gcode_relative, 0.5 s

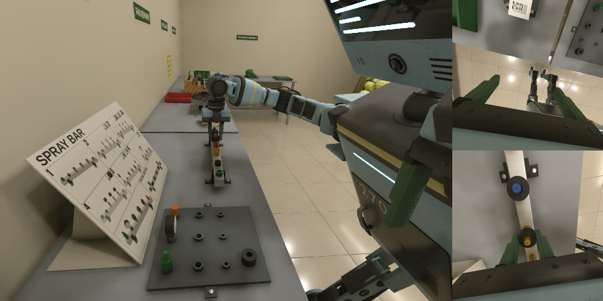R 465 -527 953, 0 0 -100, -100 -6 0, 33. L 316 245 1147, 0 0 -100, 0 -100 0, 110. Base. Camera 521 351 1303, -11 -90 -42, -99 10 4

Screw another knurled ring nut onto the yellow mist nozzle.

T1 G91 G1 X0.0 Y1.0 Z-0.1 A-0.3 B-0.2 C-56.4 S25.0
